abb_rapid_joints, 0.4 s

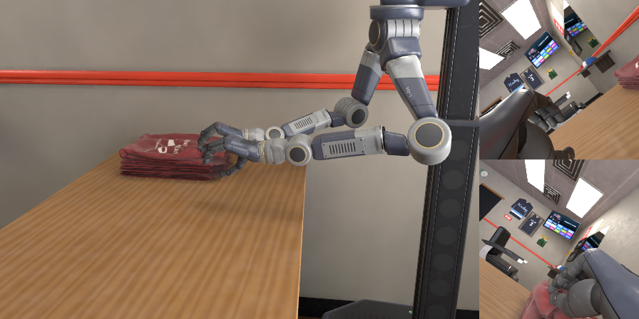R joints -20 26 -21 48 53 28 -42, 648 81 914, 80 24 -55, 53 16 84, 0, tips 15 41 125, 23 51 126, 2 49 125, -12 47 122, -27 49 109. L joints -66 -37 62 95 -141 -4 173, 513 332 932, 71 -2 -71, -71 2 -71, 39, tips 15 -20 124, 21 -74 125, 4 -74 125, -12 -75 122, -27 -76 109. Torso joints 659. Base. Camera 119 1511 1309, 26 -92 -28, -96 -27 0
T_ROB_R: MoveAbsJ [-19.8,26.0,-20.6,48.4,52.9,27.7,-41.5], vmax, fine, tool0;
T_ROB_R: g_MoveTo 0.0;
T_ROB_R: Set_thumb [14.7,40.6,124.7];
T_ROB_R: Set_index [22.8,50.7,125.8];
T_ROB_R: Set_middle [1.6,49.4,125.3];
T_ROB_R: Set_ring [-12.3,47.0,121.6];
T_ROB_R: Set_little [-27.5,48.5,109.4];
T_ROB_L: MoveAbsJ [-66.4,-36.6,62.4,95.1,-140.7,-3.8,173.3], vmax, fine, tool0;
T_ROB_L: g_MoveTo 39.0;
T_ROB_L: Set_thumb [15.1,-20.0,124.1];
T_ROB_L: Set_index [20.8,-73.7,125.2];
T_ROB_L: Set_middle [3.9,-74.2,125.4];
T_ROB_L: Set_ring [-12.2,-75.1,122.0];
T_ROB_L: Set_little [-27.3,-76.5,109.5];
Set_torso [659.4];
Set_base [0.0,0.0,0.0];

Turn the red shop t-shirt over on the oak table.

T_ROB_R: MoveAbsJ [-4.0,25.9,-32.8,53.3,38.5,21.0,-24.0], vmax, fine, tool0;
T_ROB_R: Set_thumb [19.6,78.0,104.8];
T_ROB_R: Set_index [17.7,27.8,113.8];
T_ROB_R: Set_middle [4.6,38.7,119.2];
T_ROB_R: Set_ring [-12.4,47.4,121.7];
T_ROB_R: Set_little [-27.5,48.4,109.4];
T_ROB_L: MoveAbsJ [-66.4,-36.7,62.4,95.1,-140.6,-3.8,173.3], vmax, fine, tool0;
T_ROB_L: g_MoveTo 39.1;
T_ROB_L: Set_thumb [15.3,-19.8,124.1];
T_ROB_L: Set_little [-27.3,-76.6,109.5];
Set_base [0.1,0.0,0.0];
